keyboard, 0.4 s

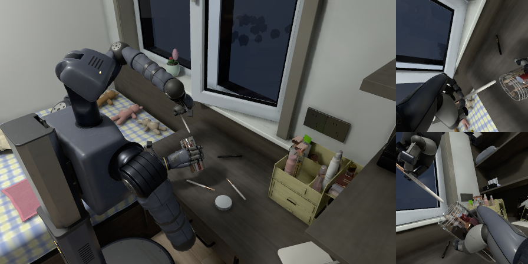R -12 751 920, 65 34 68, 69 -65 -33, 36, tips 15 21 125, 20 81 127, 4 63 125, -13 74 121, -28 82 109. L -82 610 1009, -41 85 34, -74 -9 -67, 0, tips 18 -37 106, 19 -54 108, 7 -45 63, -10 -43 56, -22 -42 51. Base. Camera 880, 0 57 82, 100 0 0

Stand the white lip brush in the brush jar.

R> x15 ring 0 2 0 L> d1 s2
